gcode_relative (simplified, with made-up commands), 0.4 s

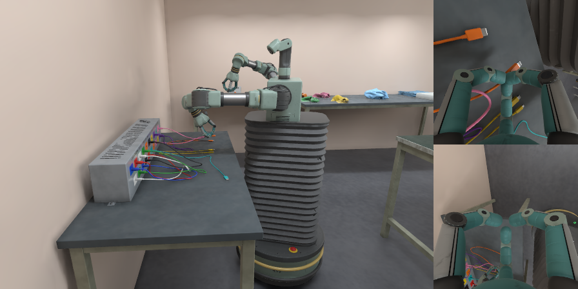R 423 -412 268, 36 -13 -93, -87 31 -38, 13, tips 0 -14 132, 12 7 132, -13 8 133. L 429 51 56, -46 -18 -87, -80 -32 50, 0, tips 0 6 131, 6 -3 132, -7 -3 132. Base. Camera 11 1543 487, 24 -92 -30, -97 -24 -2

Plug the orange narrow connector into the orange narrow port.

T1 G91 G1 X0.0 Y0.0 Z0.0 A0.0 B0.0 C0.0 S12.7
T2 G91 G1 X-15.7 Y31.1 Z19.6 A-0.1 B0.4 C17.0 S17.1
